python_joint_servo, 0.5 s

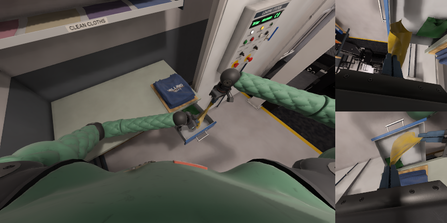R joints 46 65 -64 128 66 -87 33, 574 -309 1071, 5 2 -100, -45 90 -1, 2. L joints 34 23 -80 117 23 -54 20, 488 -213 945, 26 -67 -70, 93 37 0, 2. Torso joints 920. Base. Head 0 58. Camera 131 -5 1664, 52 0 -85, 0 -100 0
right.servo_j([0.811, 1.137, -1.115, 2.236, 1.145, -1.518, 0.569])
right.gripper.move(0.002)
left.servo_j([0.595, 0.408, -1.401, 2.049, 0.402, -0.950, 0.356])
left.gripper.move(0.002)
torso.move(0.920)
base.move(0.000, 0.000, 0.000)
head.move(-0.002, 1.013)

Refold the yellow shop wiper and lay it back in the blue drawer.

right.servo_j([0.811, 1.167, -1.131, 2.221, 1.161, -1.456, 0.215])
right.gripper.move(0.003)
left.servo_j([0.626, 0.382, -1.393, 2.091, 0.437, -1.147, 0.411])
left.gripper.move(0.003)
head.move(-0.003, 1.010)
